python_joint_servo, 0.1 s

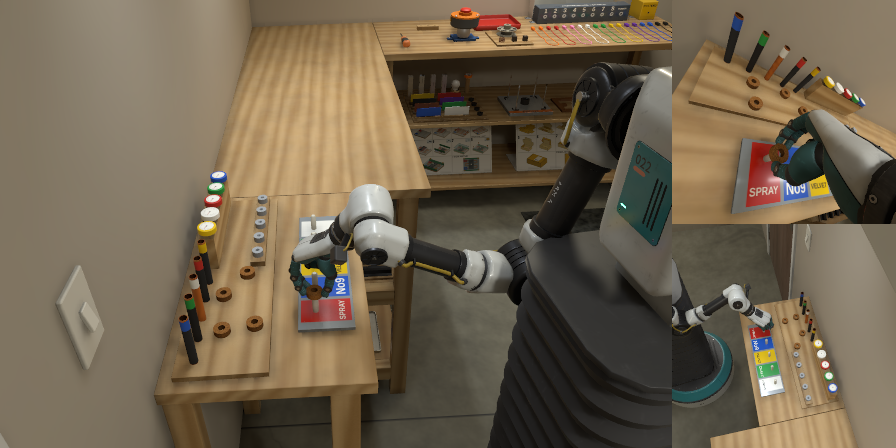R joints 10 1 109 -18 -85 27, 467 -289 68, 1 -1 -100, 86 -51 1, 25, tips 14 26 125, 24 65 126, 6 65 126, -10 41 61, -21 40 55. Torso joints 409. Base. Camera 544 519 784, -12 -81 -57, -99 17 -3
arm.servo_j([0.171, 0.016, 1.897, -0.310, -1.481, 0.475])
arm.gripper.move(0.025)
arm.move_thumb(0.014, 0.026, 0.125)
arm.move_index(0.024, 0.065, 0.126)
arm.move_middle(0.006, 0.065, 0.126)
arm.move_ring(-0.010, 0.041, 0.061)
arm.move_little(-0.021, 0.040, 0.055)
torso.move(0.409)
base.move(0.000, 0.000, 0.000)

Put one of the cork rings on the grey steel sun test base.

arm.servo_j([0.159, 0.012, 1.884, -0.314, -1.458, 0.482])
arm.gripper.move(0.010)
arm.move_thumb(0.016, 0.031, 0.124)
arm.move_index(0.024, 0.061, 0.125)
arm.move_middle(0.006, 0.064, 0.125)
